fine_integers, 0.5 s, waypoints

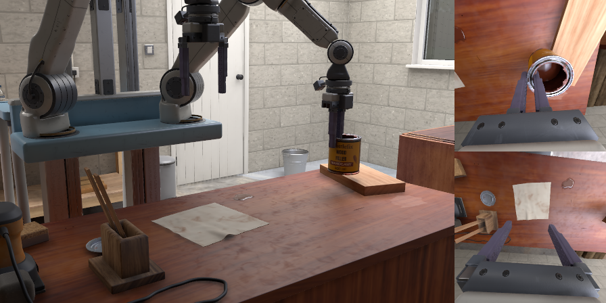R 606 65 311, 0 0 -100, 0 100 0, 80. L 593 487 140, 0 -1 -100, 0 100 -1, 12. Camera 1494 -463 403, -81 54 -22, 55 83 0
60577,6466,31057,1,-31415,-6,8000,59333,48720,13969,4,-31409,141,1193

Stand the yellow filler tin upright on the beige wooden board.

60551,6457,31072,0,-31417,0,8000,56530,58336,13141,0,-31414,1,0
